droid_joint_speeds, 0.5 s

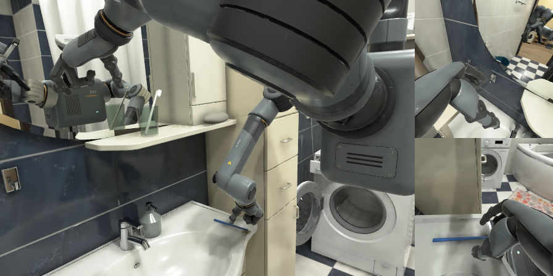R joints 87 16 -120 81 -104 76 34, 470 -77 890, 54 -1 -84, -34 -92 -21, 31, tips 17 13 124, 26 78 125, 6 44 75, -13 40 66. L joints 112 128 -89 117 -93 63 -96, 504 389 1395, 52 -38 -76, -58 -81 1, 83, tips 17 3 124, 28 -96 125, 6 -97 125, -13 -41 67. Torso joints 804. Camera -62 674 1395, 65 -73 -21, -75 -66 -5

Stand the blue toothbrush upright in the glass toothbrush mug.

[-0.07, -0.03, -0.01, -0.09, -0.03, -0.04, 0.06, 0.76, 0.000, 0.001, 0.000, 0.000, -0.005, 0.000, 0.000, 0.000, 0.003, 0.000, 0.000, 0.000, 0.00, 0.00, 0.00, 0.00, 0.00, 0.00, 0.00, 0.13, 0.000, 0.000, 0.000, 0.000, 0.000, 0.000, 0.000, 0.000, 0.000, 0.000, 0.000, 0.000, 0.000]
